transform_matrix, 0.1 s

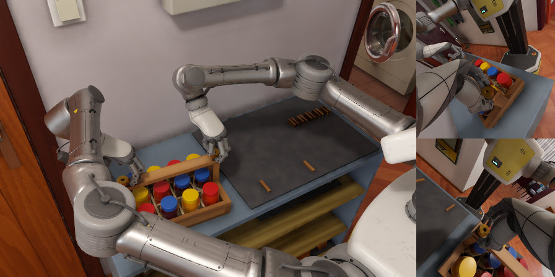R 592 23 176, 0 0 -100, -100 5 0, 38, tips 14 24 134, 26 78 135, 7 78 135, -11 44 71. L 670 289 175, 0 0 -100, 62 79 0, 39, tips 14 -23 134, 26 -78 135, 7 -78 135, -11 -44 71. Base. Camera 18 555 944, 55 -49 -68, -65 -76 2
right matrix: -0.055 -0.998 0.003 0.592 -0.998 0.055 -0.002 0.023 0.002 -0.004 -1.000 0.176; gripper: 0.038; thumb: 0.014 0.024 0.134; index: 0.026 0.078 0.135; middle: 0.007 0.078 0.135; ring: -0.011 0.044 0.071
left matrix: -0.788 0.615 0.003 0.670 0.615 0.788 0.001 0.289 -0.002 0.003 -1.000 0.175; gripper: 0.039; thumb: 0.014 -0.023 0.134; index: 0.026 -0.078 0.135; middle: 0.007 -0.078 0.135; ring: -0.011 -0.044 0.071
base: 0.000 0.000 0.000

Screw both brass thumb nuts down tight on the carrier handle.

right matrix: -0.063 -0.998 0.002 0.592 -0.998 0.063 -0.003 0.024 0.003 -0.002 -1.000 0.176; gripper: 0.033; thumb: 0.015 0.028 0.134; index: 0.026 0.075 0.135; middle: 0.007 0.075 0.135
left gripper: 0.038; thumb: 0.015 -0.023 0.134
